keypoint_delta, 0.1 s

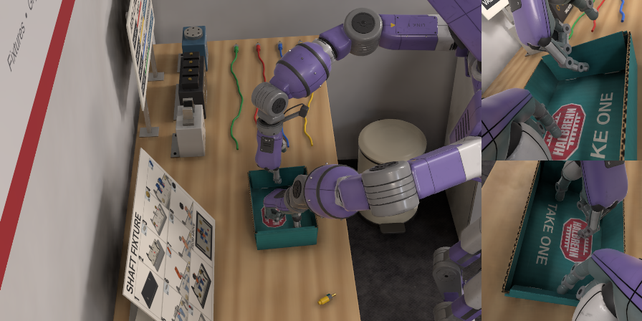R 14 1441 1512, 17 86 48, -28 51 -81, 47, tips 15 4 123, 23 88 126, 4 43 64, -10 38 60. L 19 1482 1346, 0 100 0, 70 0 -72, 42, tips 15 -8 124, 15 -87 124, 6 -43 75, -9 -40 66. Base. Camera 1498, -4 68 73, 100 6 0

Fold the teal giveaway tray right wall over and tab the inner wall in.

R496504506498505489506491514t499499500i498486499m500499499r500500498 L501517495496501503502501497t499500501i500501500m500500500r500500500 B500500500
